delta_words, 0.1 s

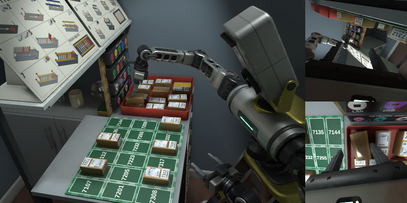R -124 642 1110, -31 95 -2, -2 1 100, 73. L 153 705 659, -55 0 84, -84 0 -55, 73. Base. Camera 783, -3 54 84, 100 5 0

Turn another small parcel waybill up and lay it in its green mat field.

R right 3 up 2 away 14 tipaway 0 L right 0 B500500500
